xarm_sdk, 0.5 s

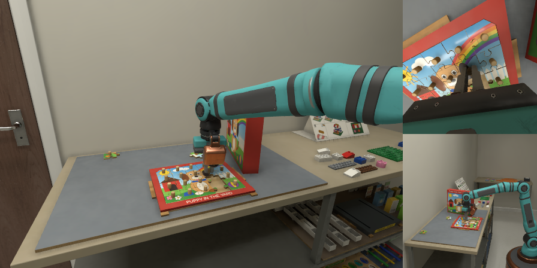R 629 398 36, 0 0 -100, 14 -99 0, 10. Camera -70 429 400, 95 0 -31, 0 -100 1
arm.set_servo_cartesian([628.8, 398.2, 36.2, -179.8, 0.2, 8.2])
arm.set_gripper_position(81)

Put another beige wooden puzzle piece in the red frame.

arm.set_servo_cartesian([632.5, 399.4, 51.9, -179.9, 0.3, 8.3])
arm.set_gripper_position(220)
